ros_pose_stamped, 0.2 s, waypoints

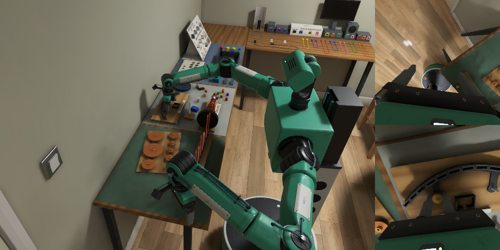R 694 -459 44, 0 0 -100, -11 -99 0, 26. L 499 455 285, 0 0 -100, 55 -84 0, 110. Base. Camera 424 1045 1116, 8 -78 -62, -99 -10 1
right_pose: {position: {x: 0.6944, y: -0.4587, z: 0.0440}, orientation: {x: -0.999, y: 0.055, z: 0.000, w: 0.001}}
right_gripper: {position: 0.0257}
left_pose: {position: {x: 0.4988, y: 0.4550, z: 0.2851}, orientation: {x: -0.958, y: -0.287, z: 0.001, w: 0.000}}
left_gripper: {position: 0.1100}
base: {forward: 0.0000, left: 0.0000, turn_left: 0.000}

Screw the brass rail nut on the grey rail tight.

right_pose: {position: {x: 0.6933, y: -0.4576, z: 0.0440}, orientation: {x: -0.953, y: 0.302, z: 0.000, w: 0.001}}
right_gripper: {position: 0.0000}
left_pose: {position: {x: 0.4988, y: 0.4556, z: 0.2844}, orientation: {x: -0.958, y: -0.287, z: 0.001, w: -0.001}}
base: {forward: -0.0001, left: 0.0001, turn_left: 0.000}
